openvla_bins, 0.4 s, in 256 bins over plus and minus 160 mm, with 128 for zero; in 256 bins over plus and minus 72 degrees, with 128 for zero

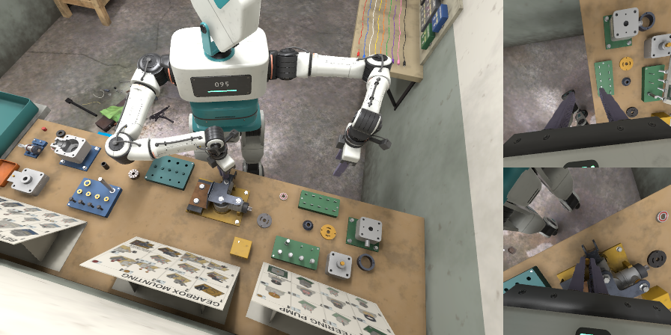R -111 29 1134, 4 49 87, 63 66 -40, 11. L 313 -8 1006, -2 46 89, -26 85 -45, 60. Base. Camera 1090, 2 -47 -88

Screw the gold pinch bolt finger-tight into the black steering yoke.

128 128 128 132 169 203 0 128 128 128 128 128 128 119 128 128 128
